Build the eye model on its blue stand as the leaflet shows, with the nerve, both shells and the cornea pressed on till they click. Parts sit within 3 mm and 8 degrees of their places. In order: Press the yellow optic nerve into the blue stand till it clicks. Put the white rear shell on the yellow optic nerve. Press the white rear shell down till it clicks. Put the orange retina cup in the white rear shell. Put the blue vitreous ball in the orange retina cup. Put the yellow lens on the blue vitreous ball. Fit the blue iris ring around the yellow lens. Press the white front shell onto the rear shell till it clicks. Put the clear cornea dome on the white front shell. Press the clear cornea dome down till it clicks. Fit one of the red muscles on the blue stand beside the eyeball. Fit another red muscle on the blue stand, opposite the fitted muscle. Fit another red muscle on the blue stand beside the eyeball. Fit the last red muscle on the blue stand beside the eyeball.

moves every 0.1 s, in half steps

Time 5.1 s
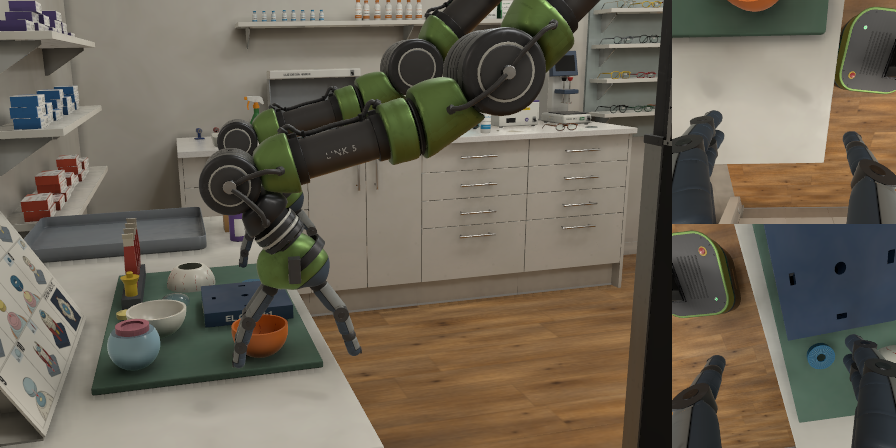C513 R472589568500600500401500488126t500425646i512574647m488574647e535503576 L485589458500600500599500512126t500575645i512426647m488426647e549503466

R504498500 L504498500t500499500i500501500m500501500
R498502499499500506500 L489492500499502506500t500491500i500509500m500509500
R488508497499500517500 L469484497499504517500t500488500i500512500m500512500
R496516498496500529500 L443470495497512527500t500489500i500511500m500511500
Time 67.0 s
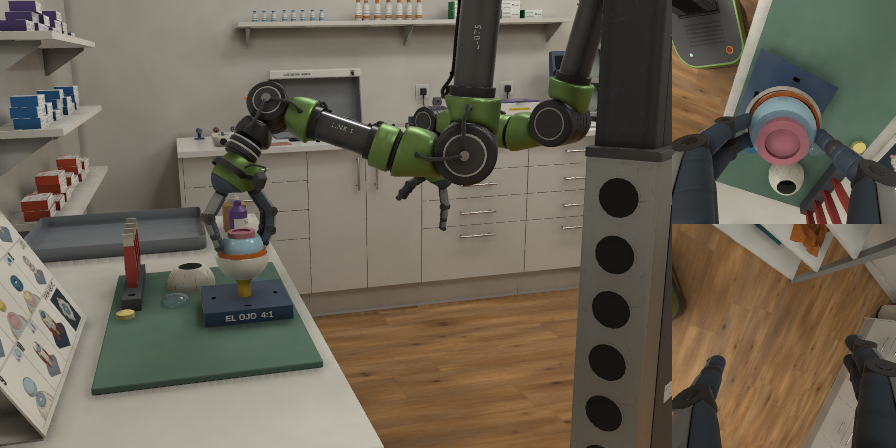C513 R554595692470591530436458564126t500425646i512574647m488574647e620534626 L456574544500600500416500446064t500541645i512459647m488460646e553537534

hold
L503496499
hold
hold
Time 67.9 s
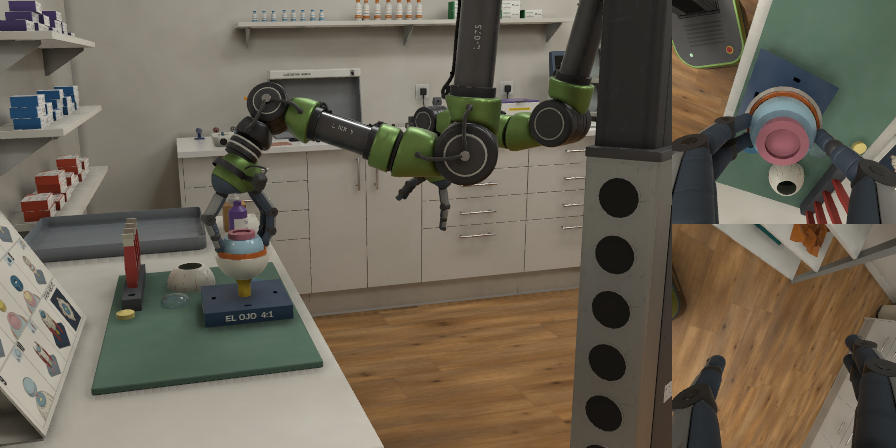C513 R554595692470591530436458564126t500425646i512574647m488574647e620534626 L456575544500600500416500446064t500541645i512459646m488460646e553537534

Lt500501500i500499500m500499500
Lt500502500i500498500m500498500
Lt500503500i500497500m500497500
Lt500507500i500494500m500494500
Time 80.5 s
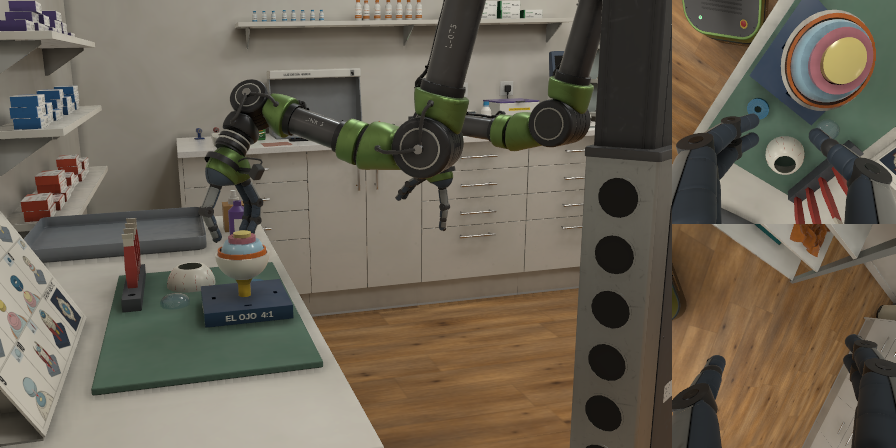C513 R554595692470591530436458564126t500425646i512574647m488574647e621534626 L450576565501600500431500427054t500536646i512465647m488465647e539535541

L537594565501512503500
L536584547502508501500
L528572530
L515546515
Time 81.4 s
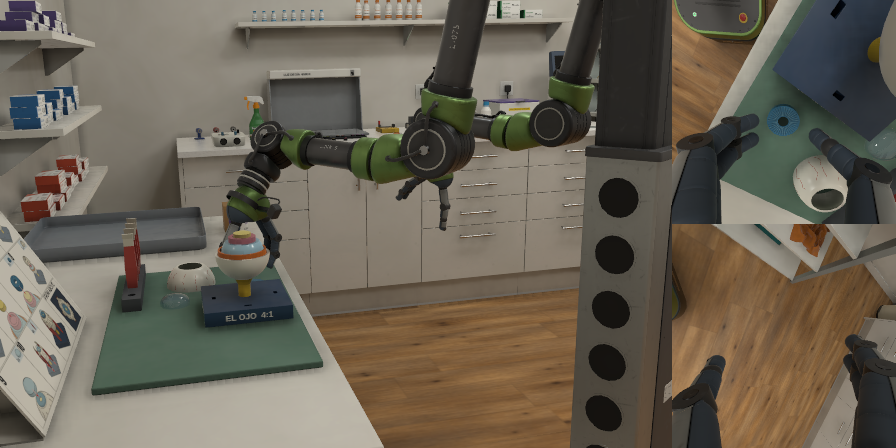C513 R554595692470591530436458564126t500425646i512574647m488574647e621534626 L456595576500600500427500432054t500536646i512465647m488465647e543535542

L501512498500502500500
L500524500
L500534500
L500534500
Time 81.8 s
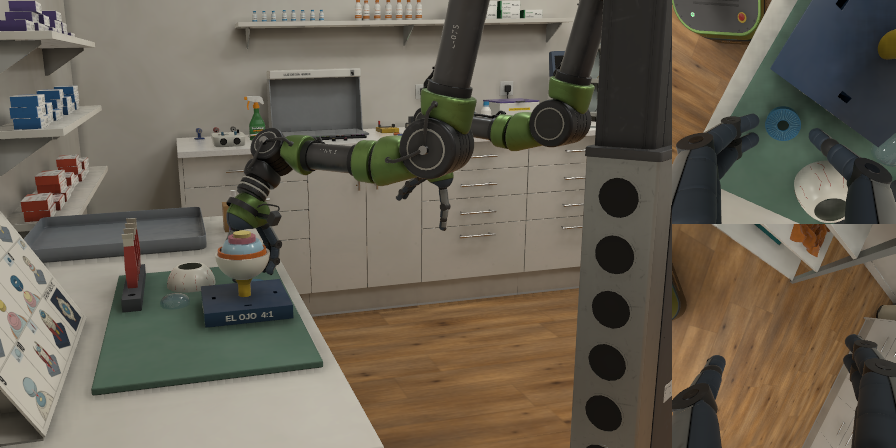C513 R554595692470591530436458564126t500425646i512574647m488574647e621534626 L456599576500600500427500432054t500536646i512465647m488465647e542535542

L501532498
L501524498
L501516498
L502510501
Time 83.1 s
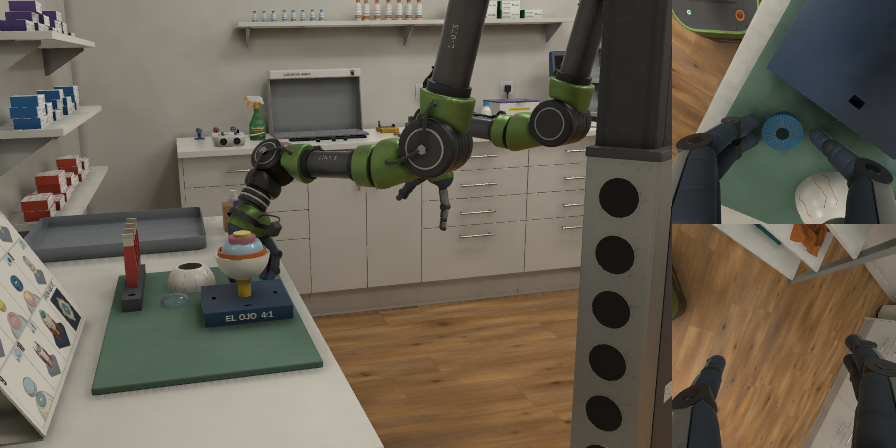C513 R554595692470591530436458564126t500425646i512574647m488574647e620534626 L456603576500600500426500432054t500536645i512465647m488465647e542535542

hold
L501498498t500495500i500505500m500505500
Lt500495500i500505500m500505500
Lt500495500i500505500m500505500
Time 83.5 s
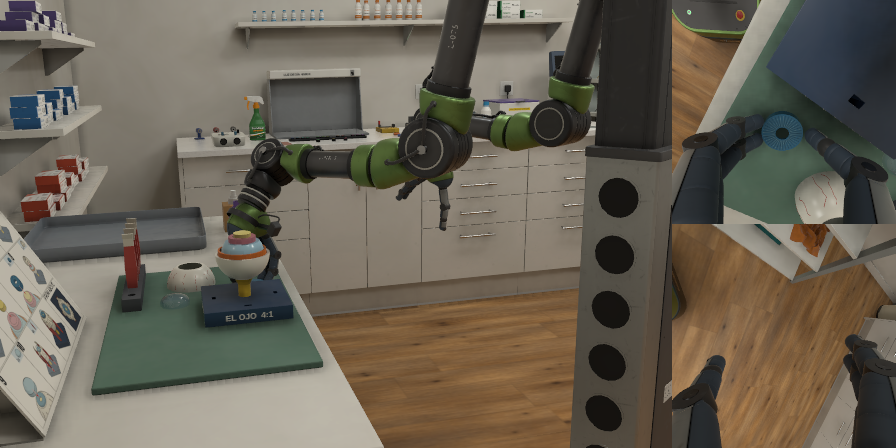C513 R554595692470591530436458564126t500425646i512574647m488574647e621534626 L456603576500600500426500432043t500531646i512471647m488471647e542535542

Lt500495500i500505500m500505500
Lt500495500i500505500m500505500
Lt500499500i500505500m500501500
Lt500496499i500502499m500502499
Lt500493498i500504499m500505499
Lt500492498
Li500505499m500506499
Li500506499
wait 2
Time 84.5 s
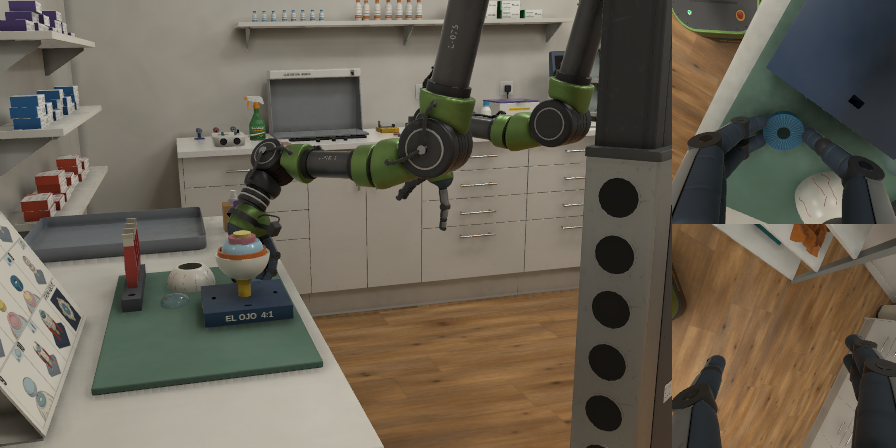C513 R554595692470591530436458564126t500425646i512574647m488574647e621534626 L456603576500600500427500432037t500528645i512474647m488474647e542535542

L503472499
L503442499
L502410496500498500500
L502390490500494500500
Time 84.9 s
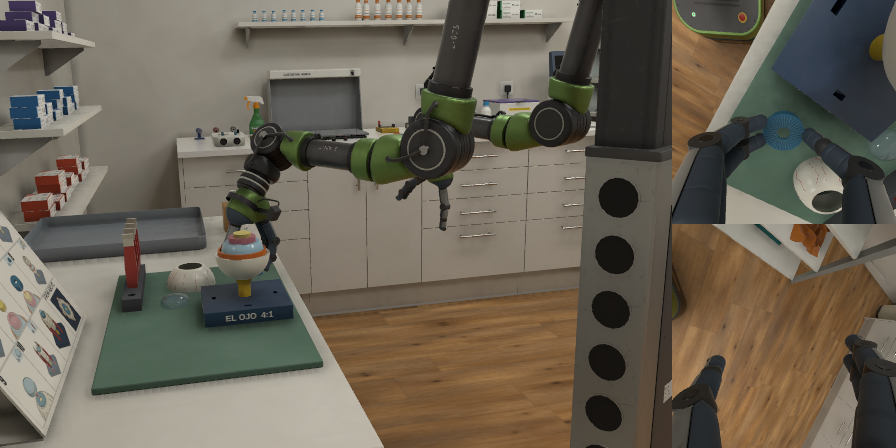C513 R554595692470591530436458564126t500425646i512574647m488574647e621534626 L456593575500600500427500432037t500528645i512474647m488474647e543535542

L502380481500490500500
L501378472500488500500
L502382457501488498500
L502388442499486497500
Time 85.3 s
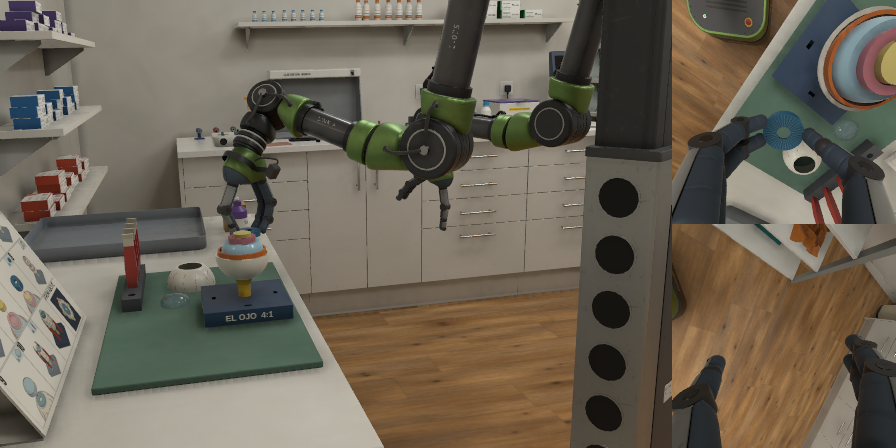C513 R554595692470591530436458564126t500425646i512574647m488574647e621534626 L456573570500600501432501427037t500528645i512474647m488474647e542535541

L504404423498486499500
L504422408498486499500
L505450395500488500500
L504474392500490500500
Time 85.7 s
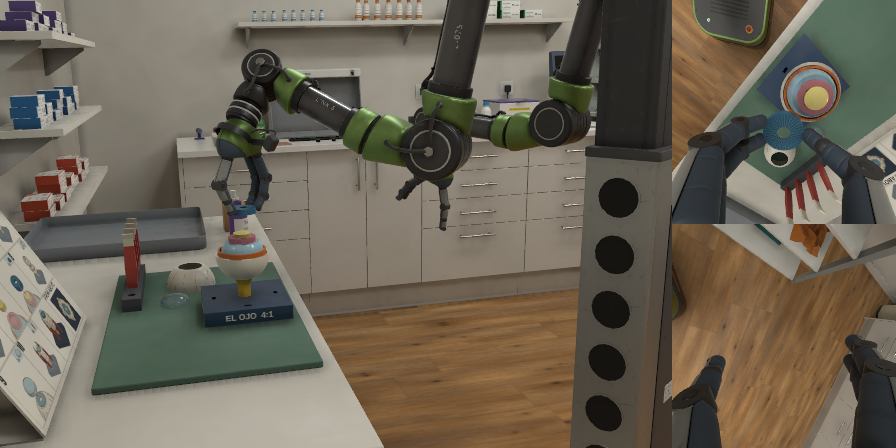C513 R554595692470591530436458564126t500425646i512574647m488574647e621534626 L456560555500600501438501422037t500528645i512474647m488474647e542535539

L505508410
L503528438
L504530467
hold
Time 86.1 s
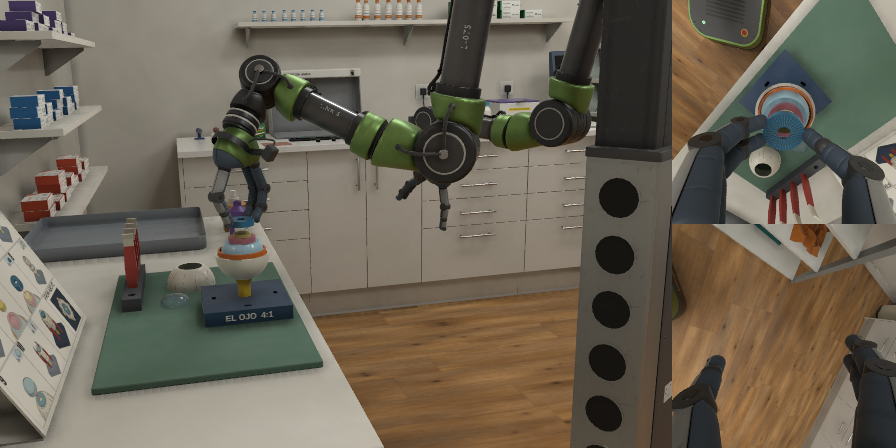C513 R554595692470591530436458564126t500425646i512574647m488574647e620534626 L457564545500600501439501421037t500528645i512474647m488474647e546536536

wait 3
L501498498
hold
hold
L500504500
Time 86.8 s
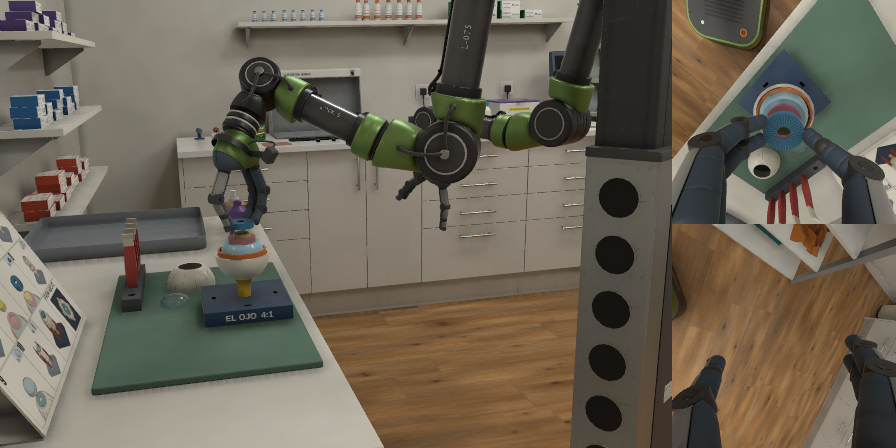C513 R554595692470591530436458564126t500425646i512574647m488574647e620534626 L457564544500600501439501421037t500528645i512474647m488474647e546536536

L502508501
L503512499
L503512499
L503512499
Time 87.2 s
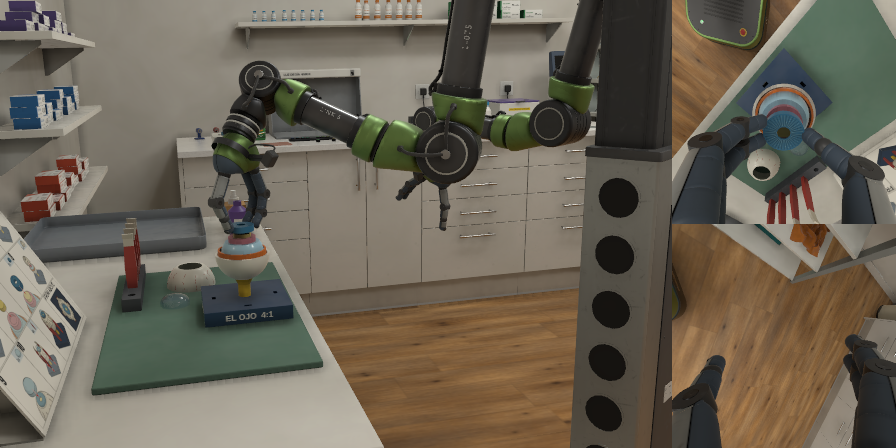C513 R554595692470591530436458564126t500425646i512574647m488574647e620534626 L456566544500600501439501421037t500528645i512474647m488474647e547536536

L503512499
L503510499
L503510499
L503508499
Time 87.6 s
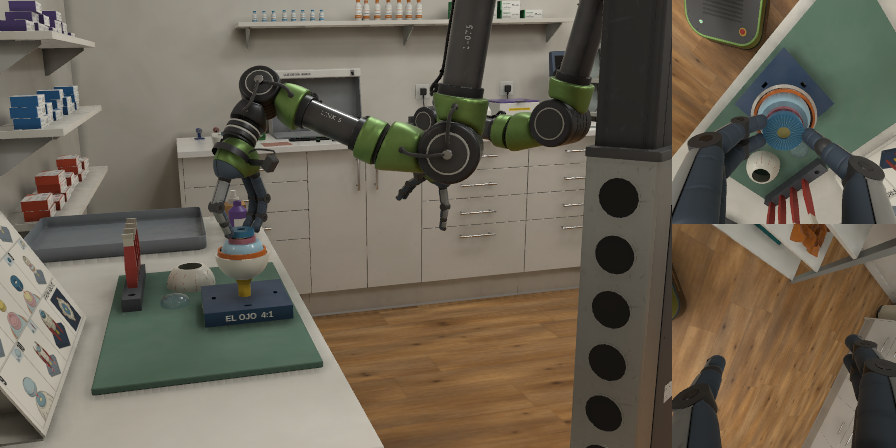C513 R554595692470591530436458564126t500425646i512574647m488574647e620534626 L456568544500600500439501421037t500528645i512474647m488474647e547536536

L501506498
hold
hold
L503498499
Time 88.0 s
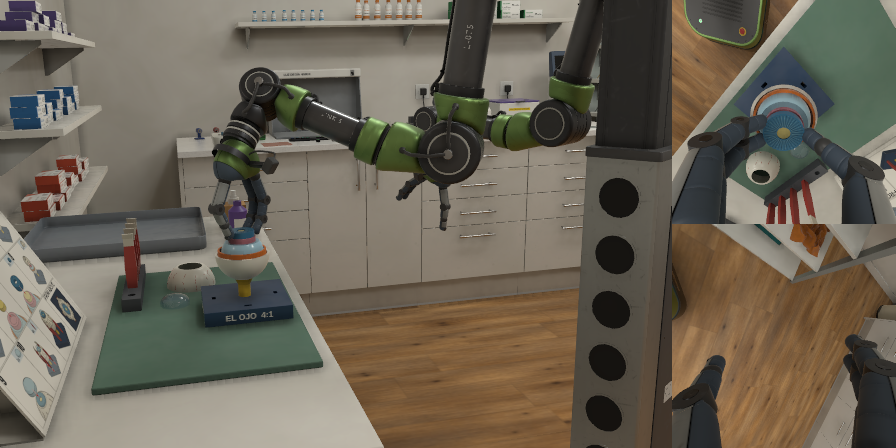C513 R554595692470591530436458564126t500425646i512574647m488574647e620534626 L456569544500600501439501421037t500528645i512474647m488474647e547536536

hold
hold
L501500498
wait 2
Lt500495499i500504499m500504499
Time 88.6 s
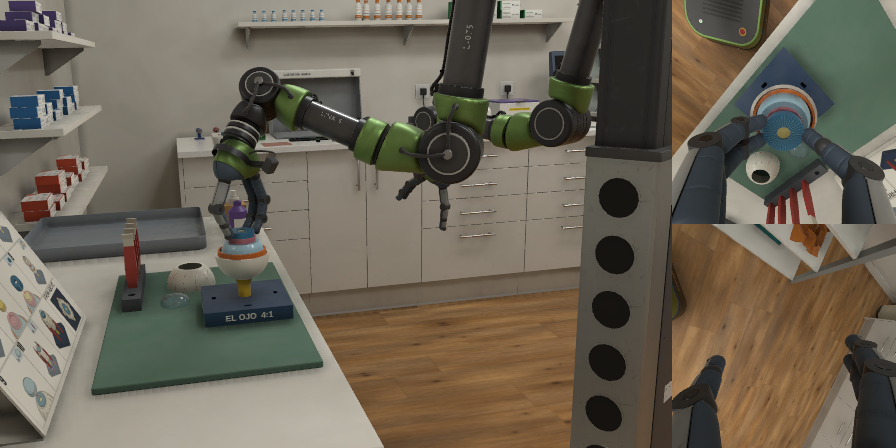C513 R554595692470591530436458564126t500425646i512574647m488574647e620534626 L456569544500600501439501421038t500529646i512474647m488473647e547536536

Lt500499500i500501500m500501500
Lt500501500i500499500m500499500
Lt500502500i500498500m500498500
Lt500503500i500496500m500496500
Lt500504500i500494500m500495500
Lt500504500m500495500
hold
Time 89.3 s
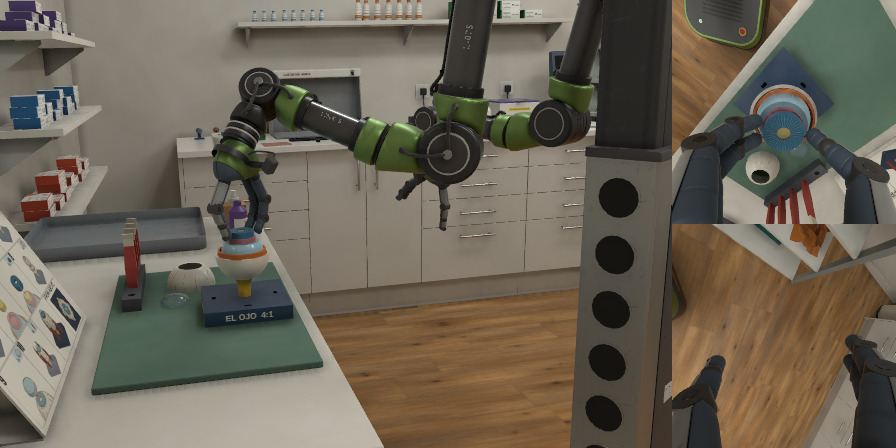C513 R554595692470591530436458564126t500425646i512574647m488574647e620534626 L456569544500600501439501421049t500534645i512467647m488468647e547536536

hold
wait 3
L496480509
L484466521500502500500t500504500i500496500m500496500
L465476546500508500500t500512500i500487500m500488500
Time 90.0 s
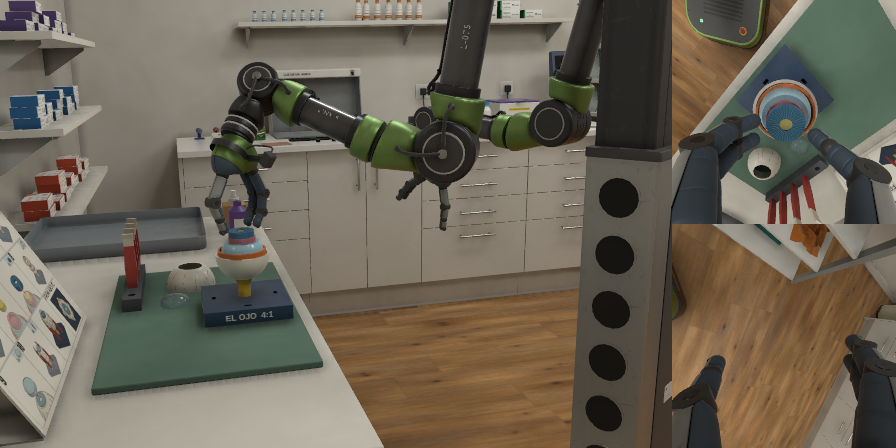C513 R554595692470591530436458564126t500425646i512574647m488574647e620534626 L455566546500600501439500421054t500536646i512465647m488465647e546536536

L445500565500516500500t500520500i500480500m500480500
L434524580500526500500t500525500i500475500m500475500
L430536585499534502500
L432544584499540502500i500489499m500489499
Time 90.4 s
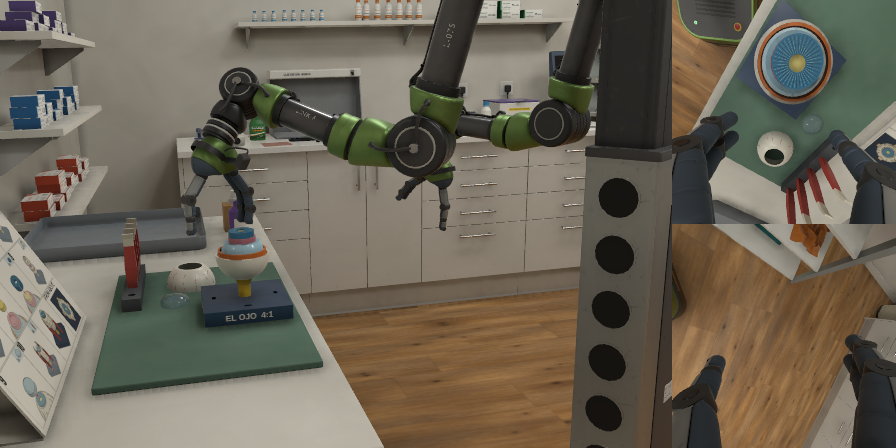C513 R554595692470591530436458564126t500425646i512574647m488574647e620534626 L443570560500600500427500431104t500561646i512440647m488440647e536534541

L436548581499542502500
L437552579502542501500
L437556577502540501500
L440562576502534501500
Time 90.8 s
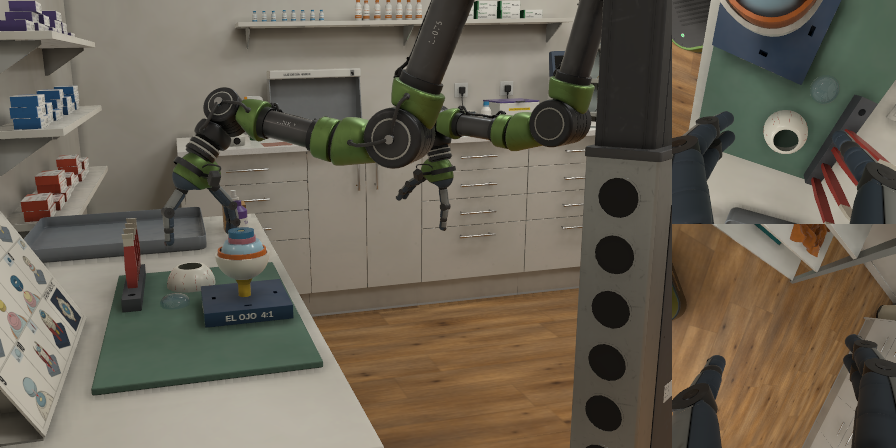C513 R554595692470591530436458564126t500425646i512574647m488574647e621534626 L432579573501600499413500451108t500563646i512438647m488438647e527531546

L446564568501528503500
L458564551501518503500
L472558534501512503500
L487538519
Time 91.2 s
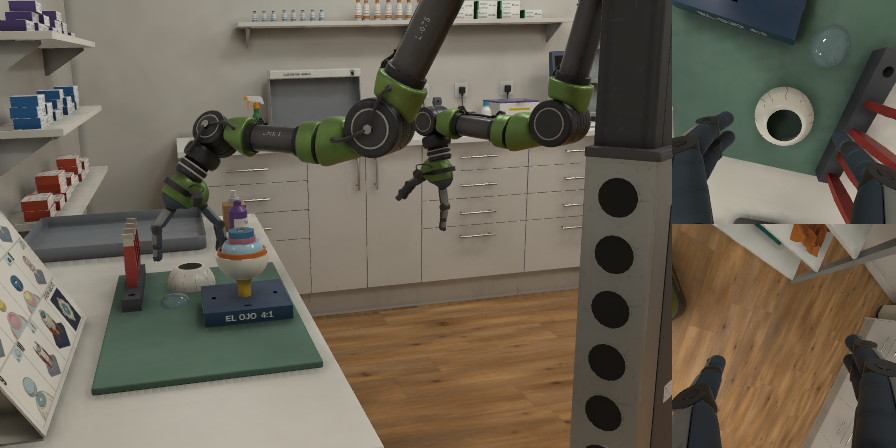C513 R554595692470591530436458564126t500425646i512574647m488574647e621534626 L425590582500600499408500461108t500563646i512438647m488438647e519527551

L497518507
hold
hold
hold
L501516498
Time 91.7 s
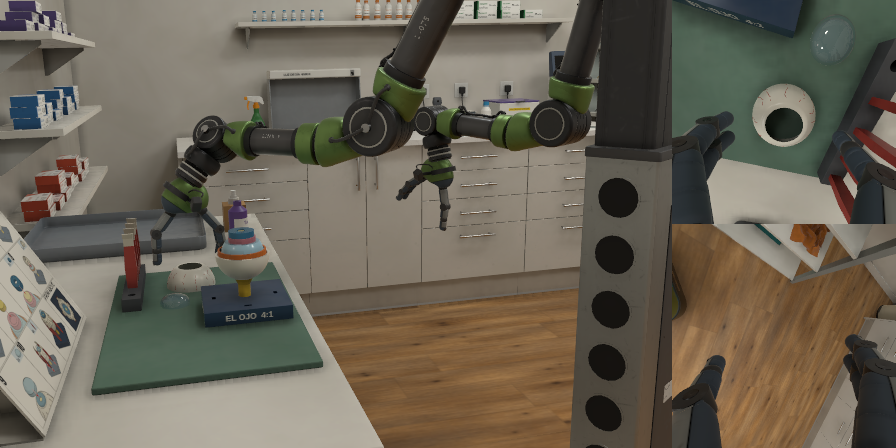C513 R554595692470591530436458564126t500425646i512574647m488574647e621534625 L424591583500600500408499461108t500563646i512438647m488438647e518526552

L501532498
L501544498
L501546498502500501500
L501542498
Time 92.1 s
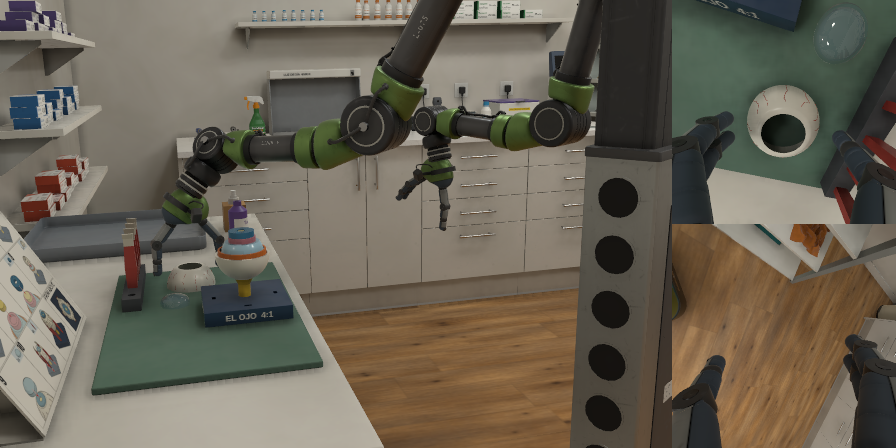C513 R554595692470591530436458564126t500425646i512574647m488574647e621534626 L424596583500600500408500461108t500563646i512438647m488438647e517526552

L503534499
L503522499
L503514499
hold
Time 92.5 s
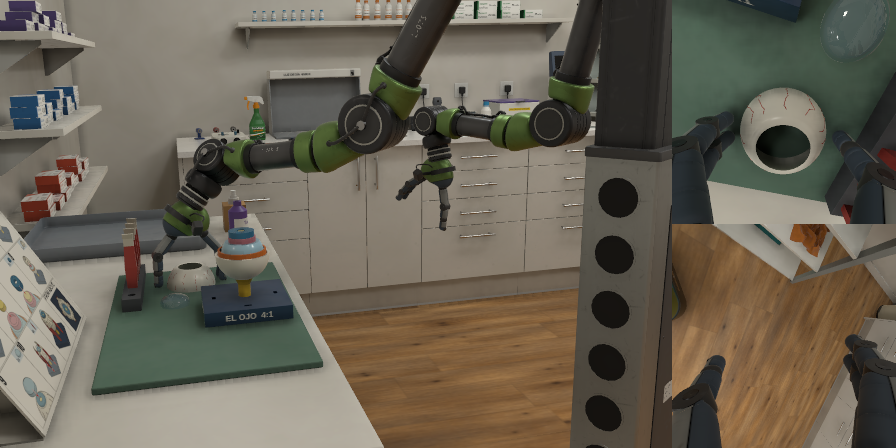C513 R554595692470591530436458564126t500425646i512574647m488574647e621534625 L424603582500600500408500461108t500563646i512438647m488438647e516525553

hold
hold
Lt500496500i500504500m500504500
Li500505500m500505500
Lt500496500i500505500m500505500
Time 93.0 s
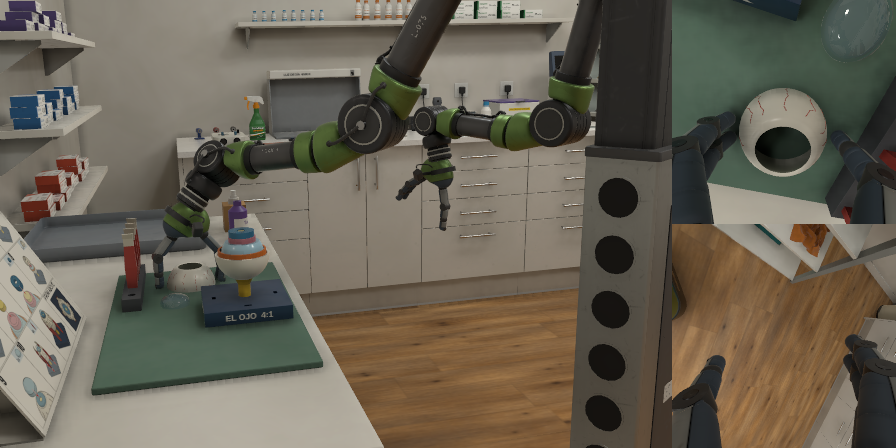C513 R554595692470591530436458564126t500425646i512574647m488574647e621534625 L424603582499600500408500461104t500561646i512440647m488440646e516525553

Lt500496500i500505500m500505500
Lt500495500i500505500m500505500
Li500505500m500505500
Lt500495500i500505500m500506500
Lt500495500i500505500m500506500
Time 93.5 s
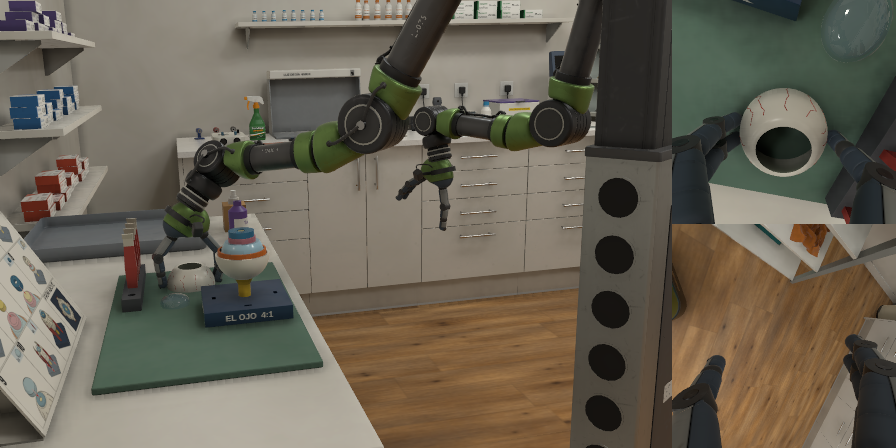C513 R554595692470591530436458564126t500425646i512574647m488574647e621534626 L424603582499600500408500461091t500555646i512447646m488447646e516525553

Lt500501500i500505500m500501500
Lt500497500i500502500m500503500
Lt500492501i500505501m500506501
Lt500487501i500508501m500509501
Lt500487500
Li500510500m500510500
hold
Lm500511500
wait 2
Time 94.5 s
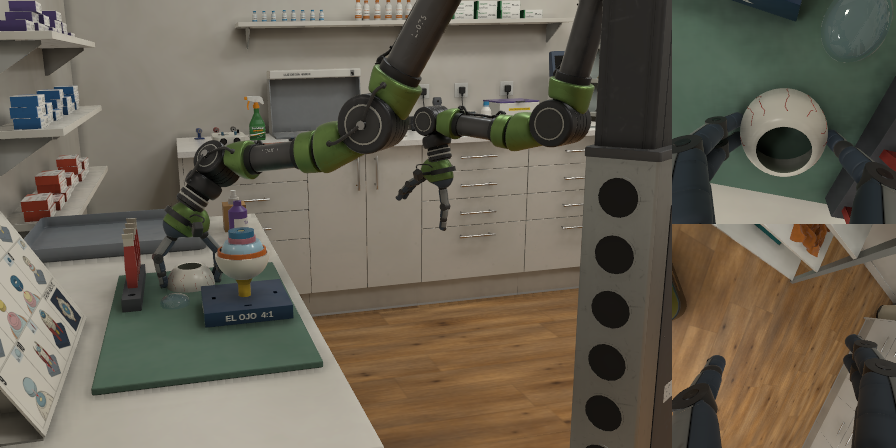C513 R554595692470591530436458564126t500425646i512574647m488574647e621534626 L424603582500600500408500461087t500553645i512449647m488449647e516525553

L503472497500498500500
L505444493
L514412484500492500500
L526398472500488500500
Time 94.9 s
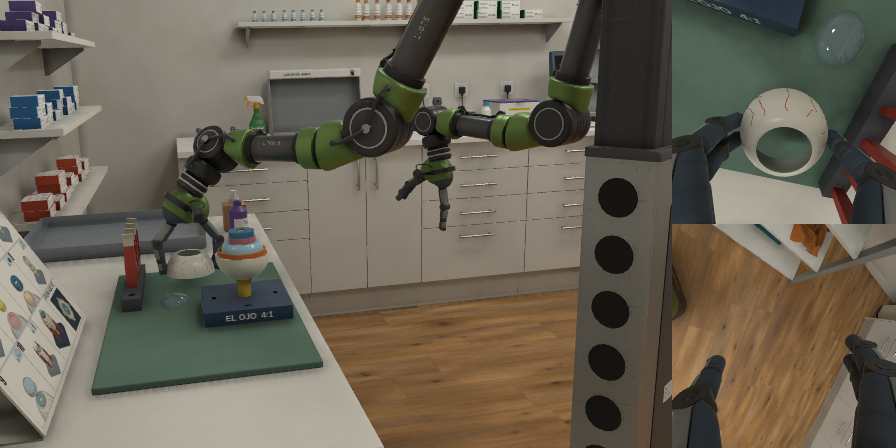C513 R554595692470591530436458564126t500425646i512574647m488574647e621534626 L425594581499600500409500459087t500553645i512449647m488449647e519527551

L538390458500480500500
L547392449501474498500
L552398442501468498500
L556406437499464497500
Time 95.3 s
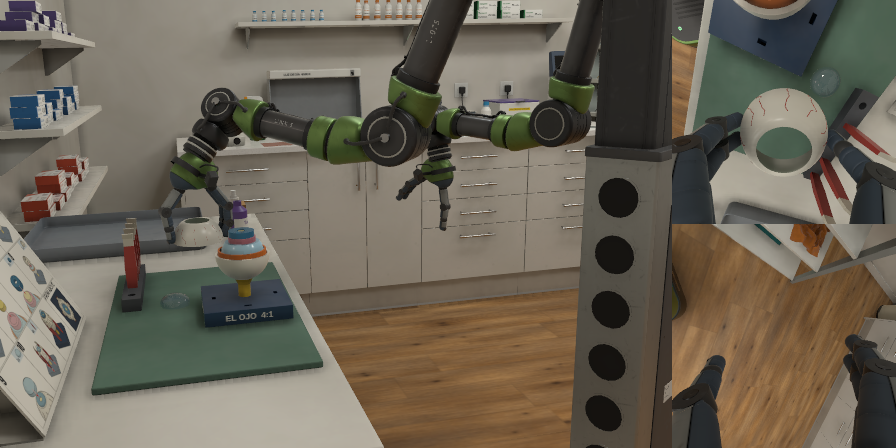C513 R554595692470591530436458564126t500425646i512574647m488574647e621534625 L433576572499600501416500445087t500553645i512449647m488449647e526530547

L561414431498462499500
L566422424498462499500
L571432420500464500500
L573444414499466497500
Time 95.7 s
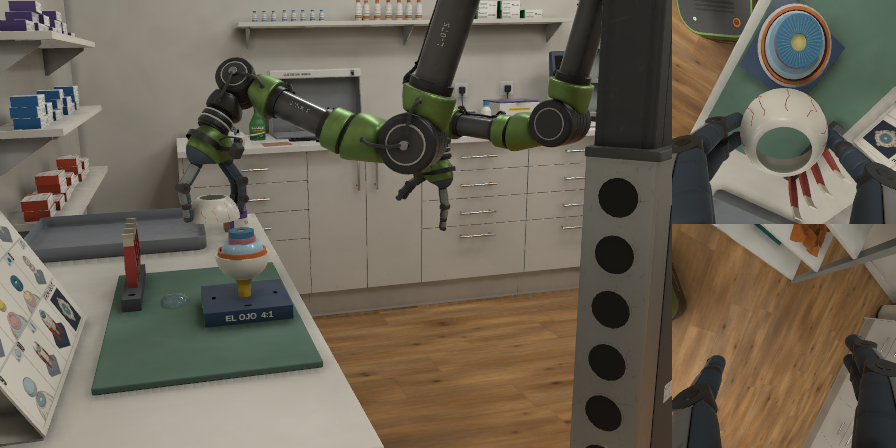C513 R554595692470591530436458564126t500425646i512574647m488574647e621534626 L443563560499600501430500429087t500553645i512449647m488449647e532533543

L576462411499472497500
L573482414499478497500
L559508430498486499500
L543526451
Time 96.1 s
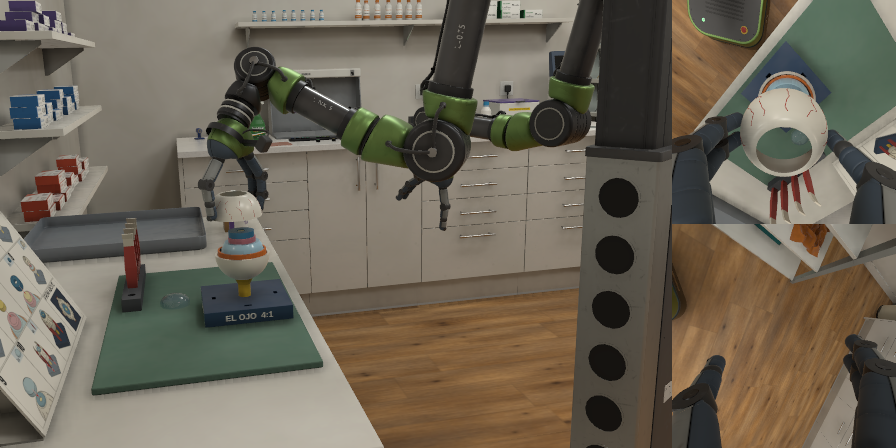C513 R554595692470591530436458564126t500425646i512574647m488574647e621534626 L454560548500600501439500421087t500553645i512449647m488449647e542535538

L525526474
L512516488
hold
hold
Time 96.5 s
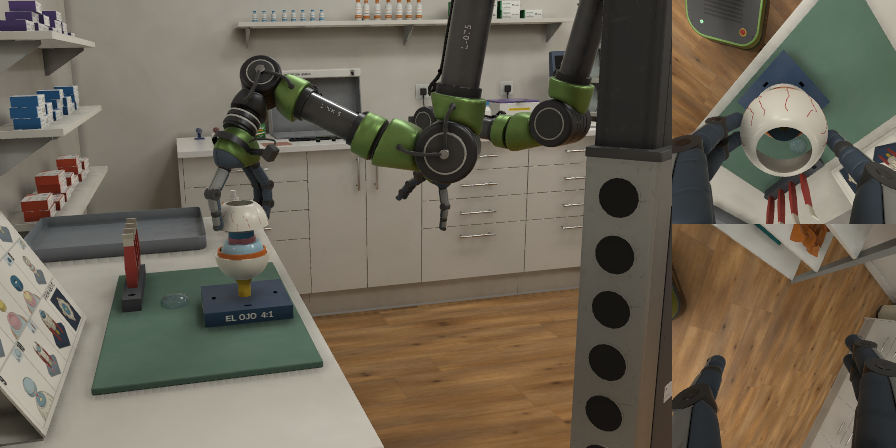C513 R554595692470591530436458564126t500425646i512574647m488574647e620534626 L457564544500600500440500420087t500553645i512449647m488449647e546536536

hold
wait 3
L503502499
L503506499
L503510499
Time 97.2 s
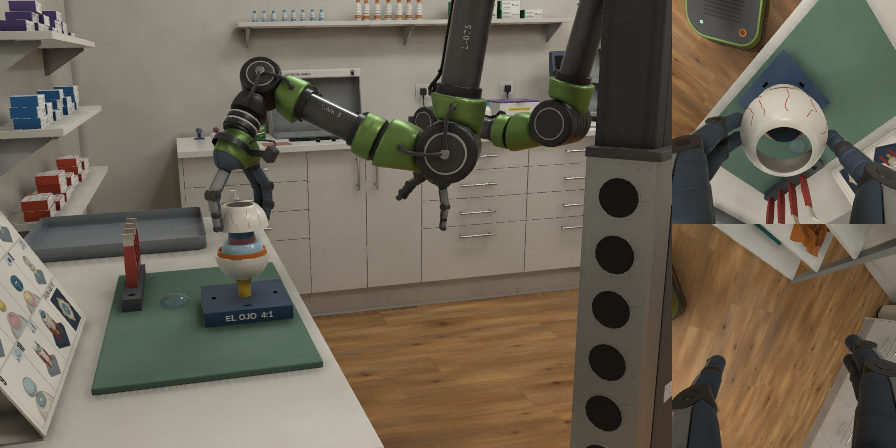C513 R554595692470591530436458564126t500425646i512574647m488574647e620534626 L457564544500600500439500420087t500553645i512449647m488449647e546536536

L503512499
L503512499
L503512499
L502512501
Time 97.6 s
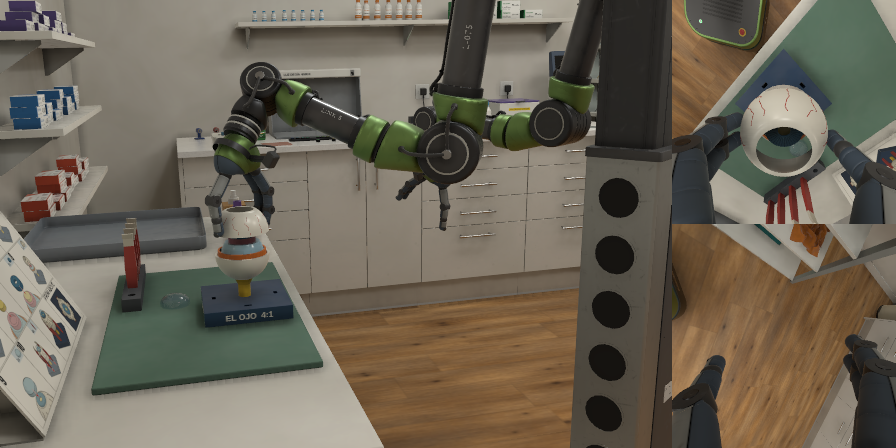C513 R554595692470591530436458564126t500425646i512574647m488574647e620534626 L457567544500600500439500420087t500553645i512449647m488449647e547536536

L502512501
L503512499
L503512499
L503512499
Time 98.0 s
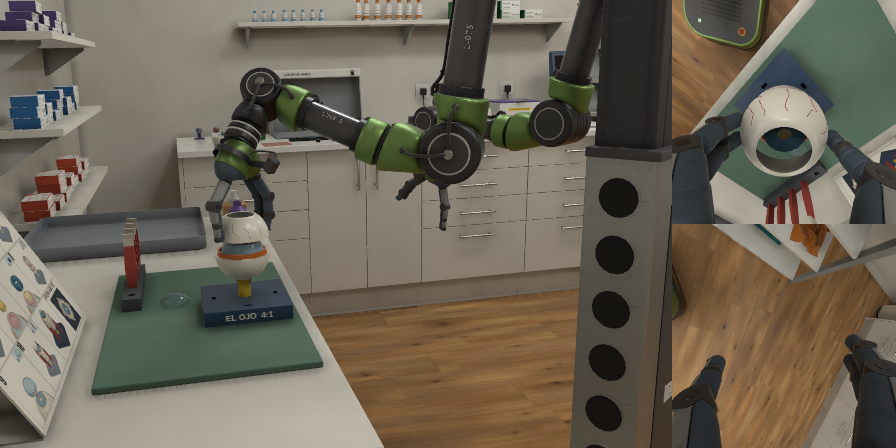C513 R554595692470591530436458564126t500425646i512574647m488574647e620534626 L457569544500600500440500420087t500553645i512449647m488449647e548536536

L503512499
L501512498
L501512498
L503514499
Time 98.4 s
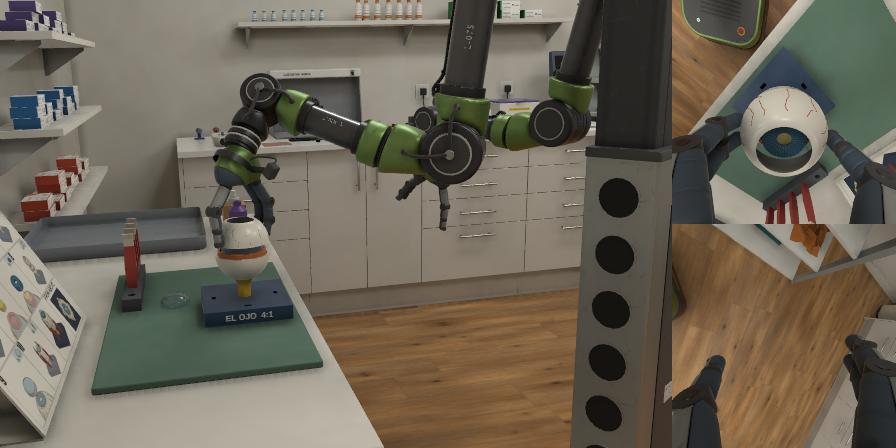C513 R554595692470591530436458564126t500425646i512574647m488574647e620534626 L457571544500600500439500420087t500553645i512449647m488449647e548536536

L503514499
L503512499
L501510498
L503512499
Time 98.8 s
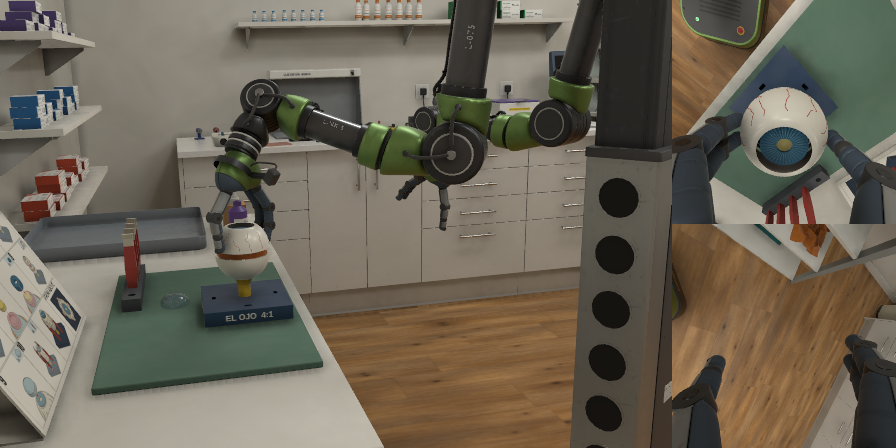C513 R554595692470591530436458564126t500425646i512574647m488574647e620534626 L457574544500600500439500420087t500553645i512449647m488449647e549536535

L503512499
L503510499
L502508501
L502508501
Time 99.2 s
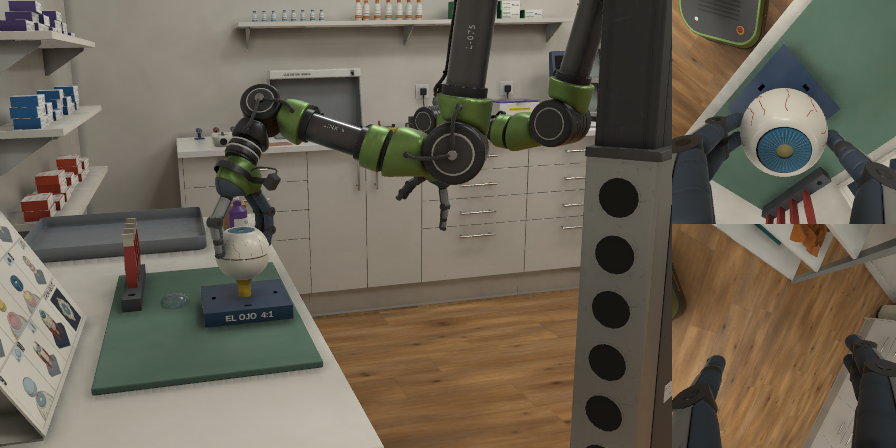C513 R554595692470591530436458564126t500425646i512574647m488574647e620534626 L457576544500600500439500420087t500553645i512449647m488449647e549536535

L503508499
hold
hold
L501498498
